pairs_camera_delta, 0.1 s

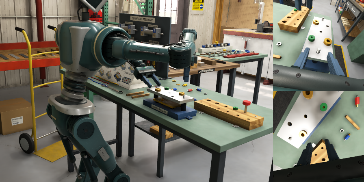R 241 -61 1487, -3 96 28, 4 -28 96, 35. L 91 -33 1573, 49 68 -54, -81 14 -56, 50. Base. Camera 506, 3 -96 -28

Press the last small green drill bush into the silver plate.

R: position x=+52 y=+17 z=-19 rotation rx=-0.6 ry=+4.8 rz=+1.3 grip=+1 | L: position x=+0 y=+8 z=+3 rotation rx=+1.0 ry=-0.4 rz=+0.9 | base forward=+0 left=+0 turn_left=+0.0
